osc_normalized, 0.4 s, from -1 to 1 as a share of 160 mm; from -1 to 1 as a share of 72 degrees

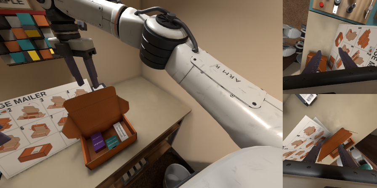R 548 14 1128, 0 0 -100, -65 -76 0, 64. L 456 271 1081, 0 0 -100, 83 56 0, 65. Base. Camera 147 -38 1338, 71 -34 -62, -44 -90 0

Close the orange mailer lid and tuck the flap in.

[-0.014, -0.005, -0.087, 0.000, -0.016, 0.000, 0.01, 0.081, -0.034, -0.026, -0.076, -0.013, -0.290, -0.02, 0.000, 0.000, 0.000]
